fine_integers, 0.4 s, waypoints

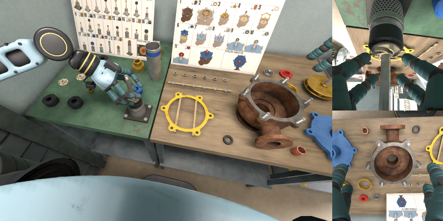R 402 -299 1120, 0 0 -100, 0 100 0, 112, tips 19 -66 131, 19 66 131, -19 66 131, -19 -66 131. L 377 174 947, 12 -66 -74, 98 18 0, 44, tips 18 28 132, 19 -32 131, -19 -22 130, -19 22 130. Base. Camera 120 14 1290, 52 11 -85, 21 -98 0
40243,-29910,112001,-1,-31393,3,11170,1858,-6587,13115,1857,6572,13120,-1857,6572,13121,-1857,-6571,13121,37714,17374,94681,16050,19318,-6193,4433,1788,2811,13158,1857,-3242,13141,-1857,-2187,12987,-1857,2173,12972,0,0,0

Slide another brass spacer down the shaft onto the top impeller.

40214,-29896,112018,1,-31393,-7,11170,1858,-6583,13116,1857,6567,13123,-1857,6567,13123,-1857,-6567,13123,38994,18611,106192,15752,19529,-6042,5157,1839,3442,13060,1857,-3365,13064,-1857,-3276,13104,-1857,3283,13081,-8,-5,1
